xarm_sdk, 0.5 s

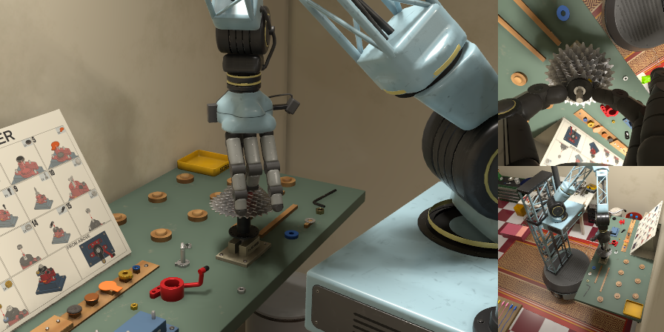R 523 -73 147, 0 0 -100, -81 58 0, 33, tips 0 -31 158, 30 107 171, 0 25 160, -30 95 176. Camera -206 791 618, 60 -72 -36, -77 -64 0
arm.set_servo_cartesian([523.4, -73.2, 146.7, 179.8, 0.1, -125.5])
arm.set_gripper_position(184)
arm.move_thumb(0.0, -31.0, 158.4)
arm.move_index(30.3, 106.9, 170.9)
arm.move_middle(0.0, 25.3, 160.3)
arm.move_ring(-30.3, 95.0, 175.8)

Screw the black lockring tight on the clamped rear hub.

arm.set_servo_cartesian([522.9, -73.4, 145.0, 179.9, 0.1, -125.1])
arm.set_gripper_position(251)
arm.move_thumb(0.0, -35.3, 158.3)
arm.move_index(30.3, 120.5, 160.2)
arm.move_middle(0.0, 32.8, 160.5)
arm.move_ring(-30.3, 113.3, 166.3)
